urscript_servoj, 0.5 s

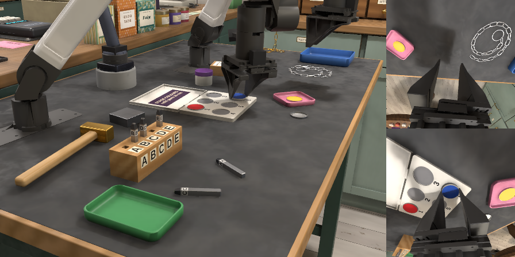R joints 48 41 72 67 90 87, 320 57 873, 0 1 -100, 62 78 0, 35. L joints 0 26 75 80 89 -1, 398 298 960, -3 -2 -100, 2 100 -2, 44. Camera 735 -760 1154, -51 77 -38, 83 55 1
servoj([0.8406, 0.7105, 1.2527, 1.1751, 1.5665, 1.5127]) # right
rq_move(136) # right
servoj([-0.0010, 0.4570, 1.3075, 1.4024, 1.5524, -0.0188]) # left
rq_move(106) # left

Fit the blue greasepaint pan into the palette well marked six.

servoj([0.8407, 0.7174, 1.2523, 1.1764, 1.5646, 1.5129]) # right
rq_move(85) # right
